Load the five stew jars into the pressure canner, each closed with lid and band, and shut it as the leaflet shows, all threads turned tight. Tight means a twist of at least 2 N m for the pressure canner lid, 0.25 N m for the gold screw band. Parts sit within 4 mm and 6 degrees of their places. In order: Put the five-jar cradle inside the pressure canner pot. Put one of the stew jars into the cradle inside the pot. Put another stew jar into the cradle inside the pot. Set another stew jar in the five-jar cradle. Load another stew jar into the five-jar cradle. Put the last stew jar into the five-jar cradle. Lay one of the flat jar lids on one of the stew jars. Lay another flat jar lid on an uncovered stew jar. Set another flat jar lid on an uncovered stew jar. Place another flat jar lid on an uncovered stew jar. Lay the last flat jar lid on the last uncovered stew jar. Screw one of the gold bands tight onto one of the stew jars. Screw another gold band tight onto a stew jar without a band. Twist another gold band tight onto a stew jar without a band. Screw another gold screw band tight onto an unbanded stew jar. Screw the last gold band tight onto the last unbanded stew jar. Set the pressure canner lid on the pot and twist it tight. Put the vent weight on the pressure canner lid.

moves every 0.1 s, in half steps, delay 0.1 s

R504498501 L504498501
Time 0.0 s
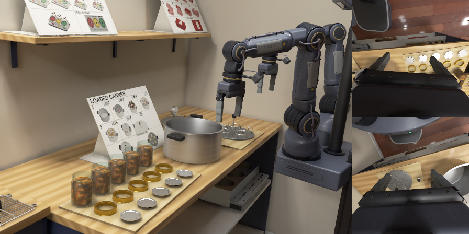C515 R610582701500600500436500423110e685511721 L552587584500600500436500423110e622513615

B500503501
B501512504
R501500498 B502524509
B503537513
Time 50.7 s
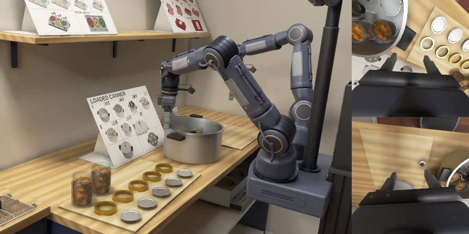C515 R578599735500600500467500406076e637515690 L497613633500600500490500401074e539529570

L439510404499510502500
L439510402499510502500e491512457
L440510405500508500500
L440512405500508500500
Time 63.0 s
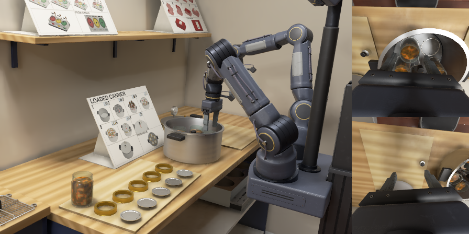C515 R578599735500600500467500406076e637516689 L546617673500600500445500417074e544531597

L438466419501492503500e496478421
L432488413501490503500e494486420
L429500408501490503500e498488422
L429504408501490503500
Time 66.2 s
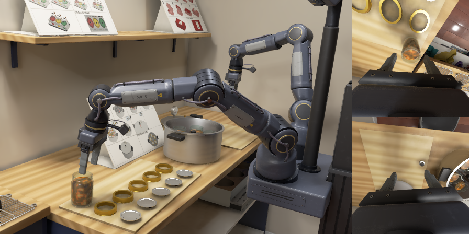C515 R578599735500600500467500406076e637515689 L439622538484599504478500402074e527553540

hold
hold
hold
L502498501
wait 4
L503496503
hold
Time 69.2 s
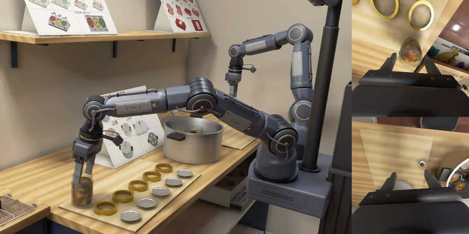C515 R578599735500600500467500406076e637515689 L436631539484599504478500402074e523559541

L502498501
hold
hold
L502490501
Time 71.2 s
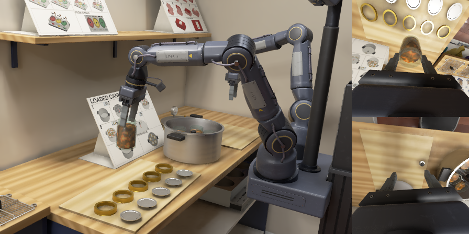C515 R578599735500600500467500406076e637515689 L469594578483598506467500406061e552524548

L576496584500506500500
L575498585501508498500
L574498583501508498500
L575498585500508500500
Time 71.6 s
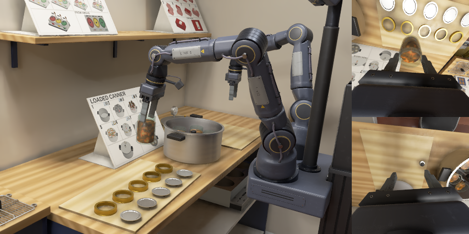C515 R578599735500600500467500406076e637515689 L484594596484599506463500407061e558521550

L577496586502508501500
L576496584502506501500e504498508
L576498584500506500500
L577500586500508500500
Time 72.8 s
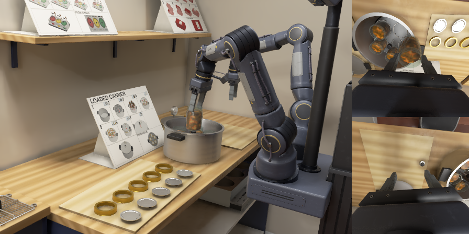C515 R578599735500600500467500406076e637516689 L530595649485599508449499414061e553520569

L538498540
L525498525501502498500
L516496516
L510496508
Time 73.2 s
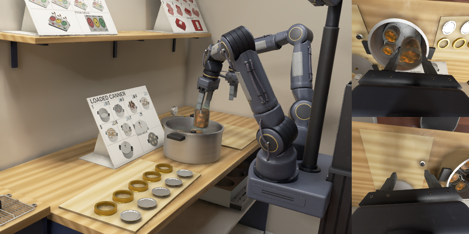C515 R578599735500600500467500406076e637516689 L536595656486599509448500415061e552521574

hold
hold
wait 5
L501498496
hold
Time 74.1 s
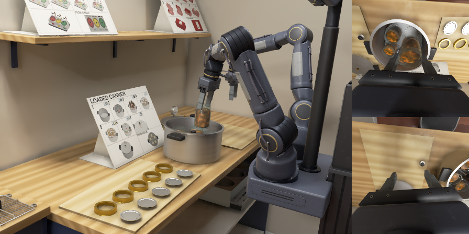C515 R578599735500600500467500406076e637516689 L536595656486599509448500415061e552521575

hold
hold
L499512496
L499534496e486508504
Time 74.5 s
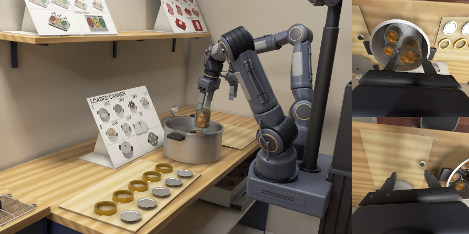C515 R578599735500600500467500406076e637516689 L536596656486599509448500415061e551521575

L499564496e477514512
L501584498
L501596496
L503590497
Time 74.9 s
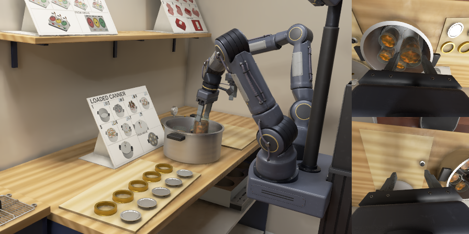C515 R578599735500600500467500406076e637516689 L535616656485599509448500415061e546524579

L503568497
L503548499
L503536499
L501532496
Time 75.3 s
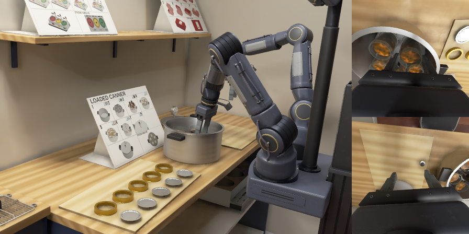C515 R578599735500600500467500406076e637516689 L536626656486599509448500415061e543527584

L501522498
L501514498
L503504499
L501500496
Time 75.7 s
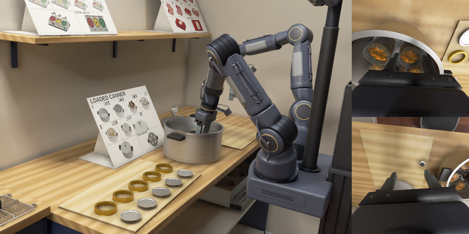C515 R578599735500600500467500406076e637515689 L536630656486599509448500415061e542528585

hold
hold
hold
L501502498500502500515
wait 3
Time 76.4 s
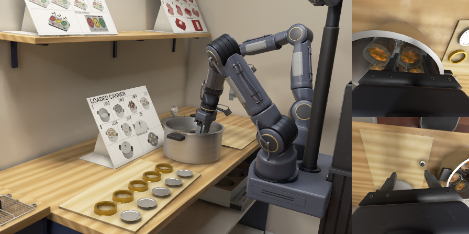C515 R578599735500600500467500406076e637516690 L536630656486599509447500415072e542529585

hold
hold
L503490499
L503474499
L501450496e510488476
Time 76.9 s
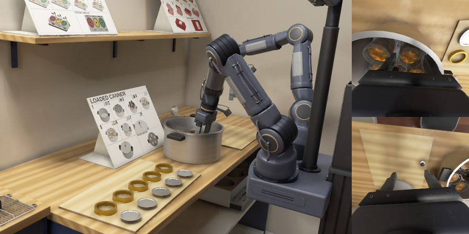C515 R578599735500600500467500406076e637516689 L536629656486599509447500415076e543528584

L499426491e516482463
L490420472498502499500e522478446
L481430441497508497500
L473458415496512492500
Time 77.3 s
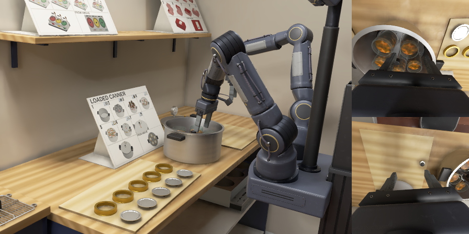C515 R578599735500600500467500406076e637516689 L534615652486599509446500416076e547524573

L469486402494514492500
L468508399494514492500
L467522401492514493500
L470536406492512493500
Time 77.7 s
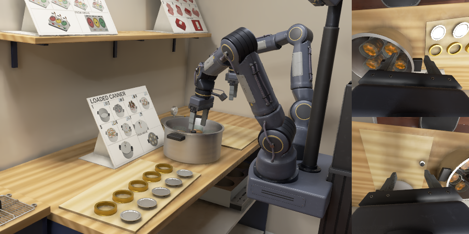C515 R578599735500600500467500406076e637516690 L528613632493600506438500422076e553521559

L473552415494510494500
L476568425496508494500
L479582436495506496500
L483584448497504497500e458526495
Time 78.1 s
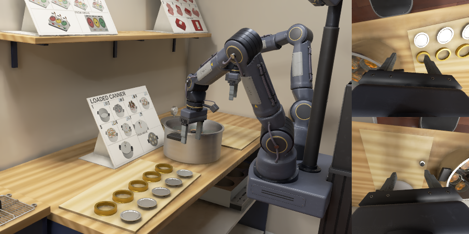C515 R578599735500600500467500406076e637516690 L521627614498600502432500427076e551523555

L488576460496504499500e456528498
L493560470498502499500
L496542480
L497528484500500500500
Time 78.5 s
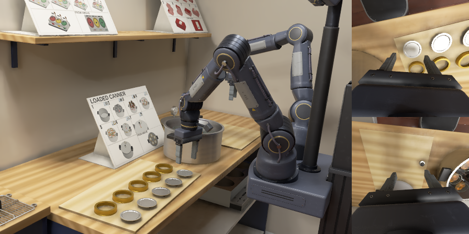C515 R578599735500600500467500406076e637516690 L519640607499600501431500428076e544528555

L499518491
L500510494
hold
hold
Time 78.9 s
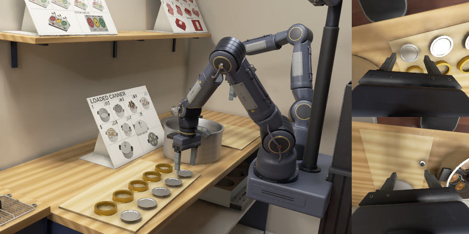C515 R578599735500600500467500406076e637516689 L519643606500600501430500428076e542529555

hold
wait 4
L500498500
hold
L502498501
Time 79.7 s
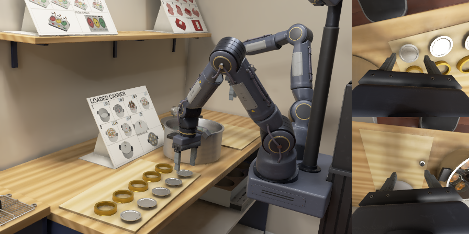C515 R578599735500600500467500406076e637516689 L519643606499600501430500428076e542529555

hold
hold
L503510505
L504520508
L504524508
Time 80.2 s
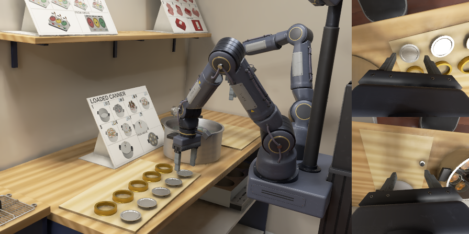C515 R578599735500600500467500406076e637516690 L519645607500600501430500428076e540530556

L503522503
L503518499
L501512498500500500500
L501506498
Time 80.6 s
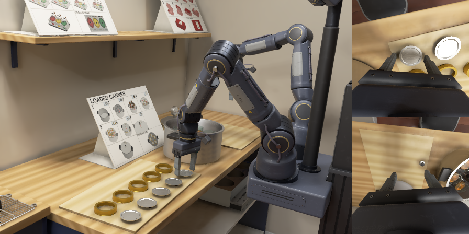C515 R578599735500600500467500406076e637515690 L519650607500600501430500428076e538532558

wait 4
L503498499500500500476
hold
hold
hold
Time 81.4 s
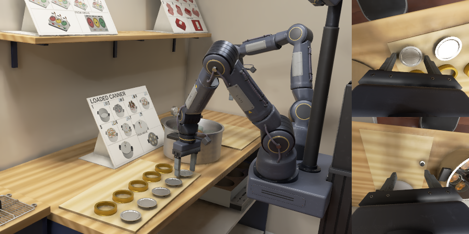C515 R578599735500600500467500406076e637516690 L519650607500600500430500428074e537532558

L500500500
hold
hold
hold
L503490499
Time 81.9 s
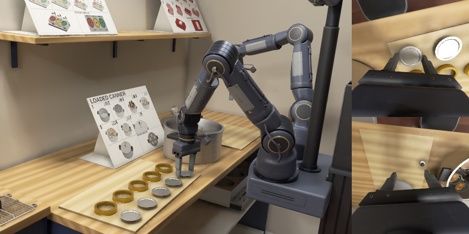C515 R578599735500600500467500406076e637515689 L519650607500600500430500428063e537533558

L503474499
L501448503
L499418510
L500400519
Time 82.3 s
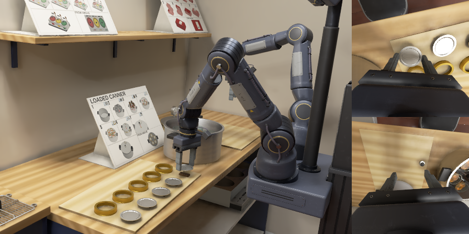C515 R578599735500600500467500406076e637516689 L519640608499600501430500428063e544528555

L500392532
L500400546
L496408564
L496432578e476508530
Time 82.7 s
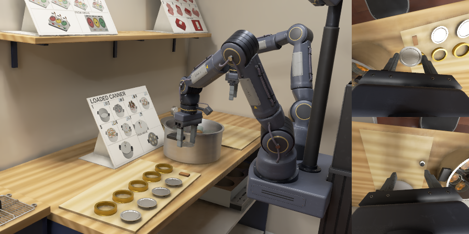C515 R578599735500600500467500406076e637516690 L518617619499600500430500428063e551523556

L496454597
L494478609
L495496614
L495504612
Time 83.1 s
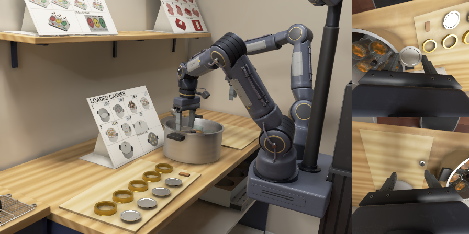C515 R578599735500600500467500406076e637515690 L516613642500600500430500428063e541528569

L493506611
L492506609
L493506611
L495506608e484548596
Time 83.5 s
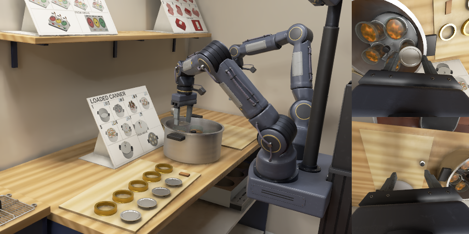C515 R578599735500600500467500406076e637515689 L515614663500600500430500428063e534536589

L496506596e490548589
L496504577e497540573
L497502554
L498502533
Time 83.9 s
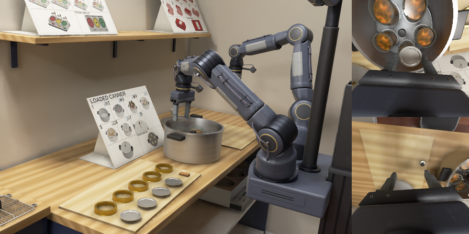C515 R578599735500600500467500406076e637515689 L514615680500600500430500428063e533545604

L498500518
L499498510
L501498504
hold
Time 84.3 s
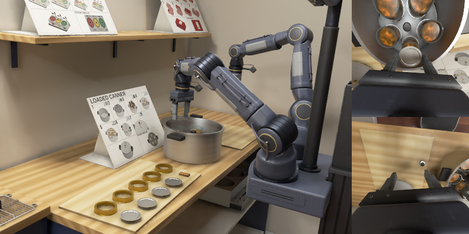C515 R578599735500600500467500406076e637515689 L514616683500600500430500428063e534546607

L501500496500498500500
hold
hold
L501498498
hold
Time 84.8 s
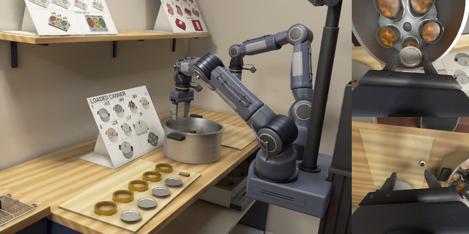C515 R578599735500600500467500406076e637516689 L513616683500600500431500428063e534546608

hold
L501510498
L501522498
L501532496
L501536496
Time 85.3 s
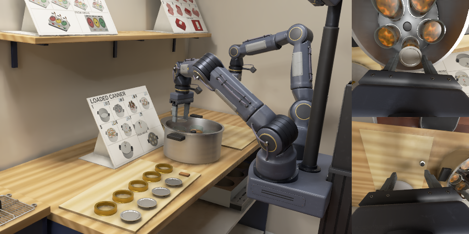C515 R578599735500600500467500406076e637516689 L513620683500600500431500428063e533547608

L501532498
L501524498
L501516498
L501510496
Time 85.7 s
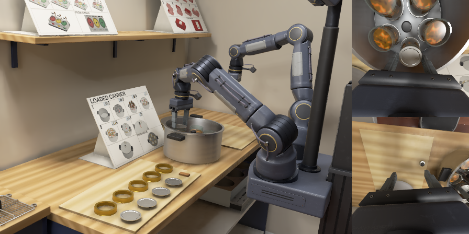C515 R578599735500600500467500406076e637515689 L513626683500600500431500428063e532549609

hold
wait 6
L501500496500500500513
hold
hold
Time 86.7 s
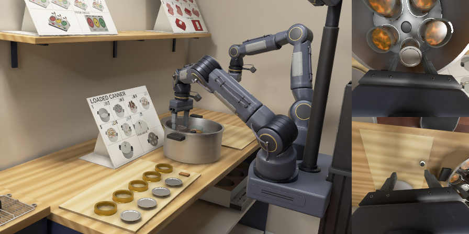C515 R578599735500600500467500406076e637516689 L513626683500600500431500428063e532549608

hold
hold
hold
L501488498
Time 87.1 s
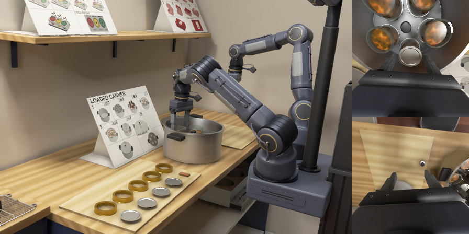C515 R578599735500600500467500406076e637515689 L513626683500600500431500428076e532549608

L501474498
L501452490
L501428477500502500500
L499428451500504500500e503464451
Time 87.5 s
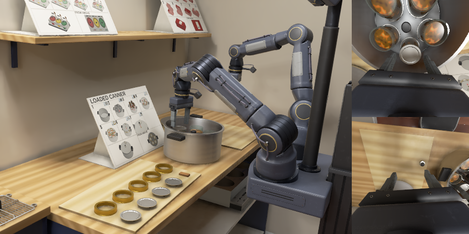C515 R578599735500600500467500406076e637515689 L513617681500600500431500428076e533545606

L496452421500506500500e497462425
L494478397500506500500e496460408
L494492389500506500500
L496500389500506500500
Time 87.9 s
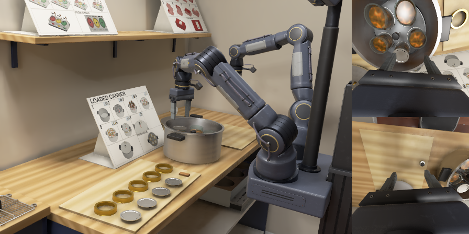C515 R578599735500600499467500406076e637515689 L512611665499600500428500431076e534536588

L495504391500506500500
L496504389498508499500
L495506391498508499500
L495512391498506499500
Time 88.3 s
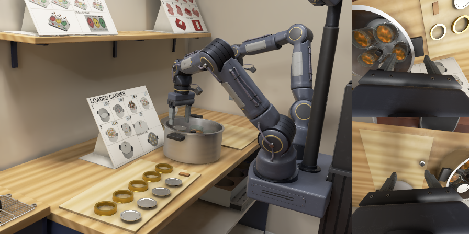C515 R578599735500600499467500406076e637515690 L511612639499600500424500435076e539530569

L495520393500504500500e529486430
L497530394501504498500
L497538400500506500500
L495548406
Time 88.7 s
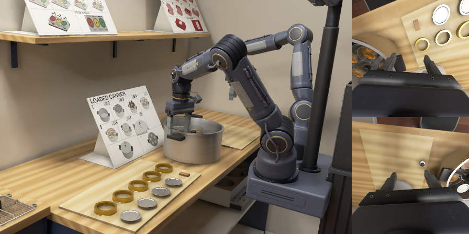C515 R578599735500600500467500406076e637516689 L510618618500600501422500438076e546527555

L494558408498504499500
L497564413
L496566415500502500500
L499562420
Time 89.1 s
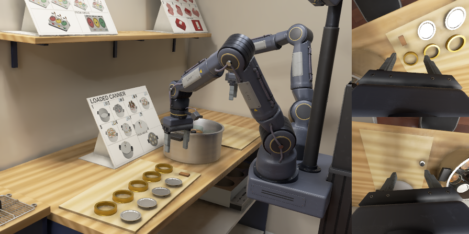C515 R578599735500600500467500406076e637516690 L509630601500600500420500439076e548527549

L499554430500502500500
L499542445
L498530460
L499520472
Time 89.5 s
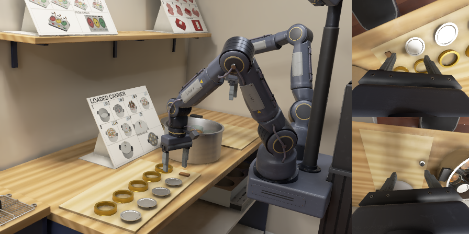C515 R578599735500600500467500406076e637516690 L508641587500600501420501440076e547529545

L502512482499502502500
L501506490
hold
hold
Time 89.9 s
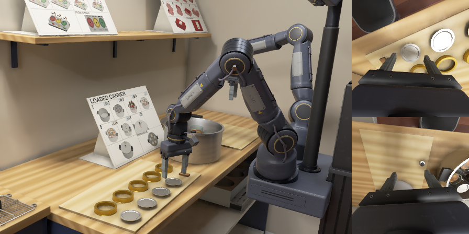C515 R578599735500600500467500406076e637516689 L508643585500600500419500441076e547529545

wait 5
L502500501
hold
hold
hold
L502510501
L502520501
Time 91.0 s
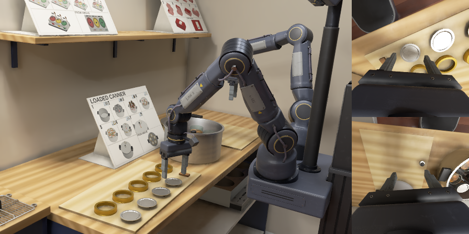C515 R578599735500600500467500406076e637516689 L508643585500600500419500441076e547530545

L502524501
L502522501e480516498
L502518501
L502512501
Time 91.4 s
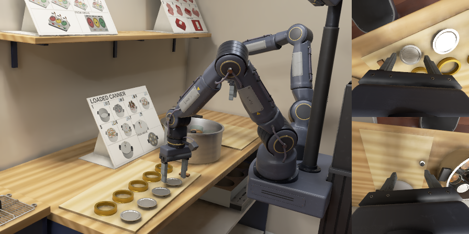C515 R578599735500600500467500406076e637515689 L508649585500600500419500441076e543532545

hold
L503500499
hold
hold
hold
